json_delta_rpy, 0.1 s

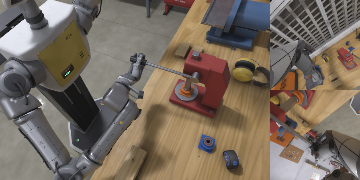R 408 137 1134, -7 90 42, -11 41 -90, 0, tips 18 45 132, 24 56 134, 7 50 131, -12 53 130. L 522 398 1549, 0 0 -100, -100 0 0, 104, tips 9 10 133, 25 -112 135, 6 -113 135, -11 -113 131. Camera 687 -330 1714, -32 44 -84, 88 47 -9

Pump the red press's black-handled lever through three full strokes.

{"right": {"position": {"x": 3.4, "y": 0.0, "z": 13.7}, "rotation": {"roll": 0.1, "pitch": 3.6, "yaw": -0.1}}}
